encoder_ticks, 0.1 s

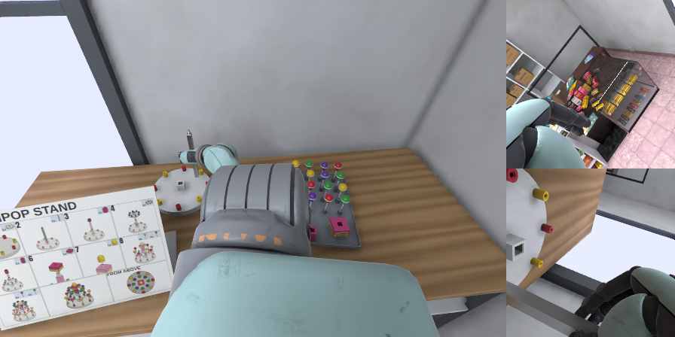R joints -11 16 56 100 55 -51 -80, 255 -695 179, 19 -84 -51, 98 21 2, 10, tips 13 28 104, 20 50 105, 5 50 105. L joints 105 90 -62 108 131 -108 80, 415 292 606, 0 0 -100, -100 0 0, 81, tips 13 10 103, 18 -89 104, 3 -90 105. Torso joints 431. Base. Head -85 44. Camera -1 -83 719, 6 -72 -69, -100 -9 0
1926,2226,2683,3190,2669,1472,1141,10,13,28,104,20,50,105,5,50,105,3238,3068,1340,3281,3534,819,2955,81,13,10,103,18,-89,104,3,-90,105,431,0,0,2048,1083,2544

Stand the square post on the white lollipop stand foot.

1985,2222,2660,3178,2622,1456,1152,0,14,38,101,19,44,103,5,45,103,3239,3069,1340,3281,3535,818,2955,81,13,10,103,18,-89,104,3,-90,105,431,0,0,2048,1083,2544
